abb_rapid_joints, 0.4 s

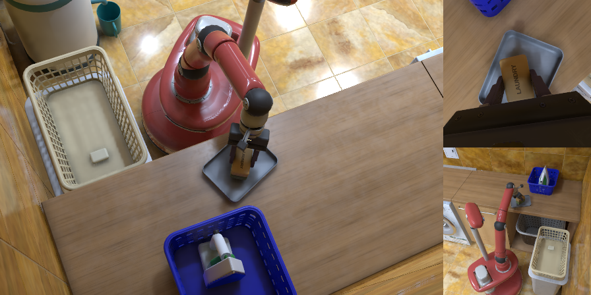R joints -44 12 -2 55 -13 90 -152, 467 306 956, 44 9 -89, 20 -98 0, 51. Torso joints 187. Camera 1032 299 2496, -35 -4 -94, -36 93 10
MoveAbsJ [-44.2,12.1,-2.3,54.7,-12.7,89.8,-152.3], vmax, fine, tool0;
g_MoveTo 51.5;
Set_torso [187.5];

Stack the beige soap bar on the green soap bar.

MoveAbsJ [-44.2,11.6,-2.2,56.5,-12.7,88.6,-152.0], vmax, fine, tool0;
g_MoveTo 37.7;
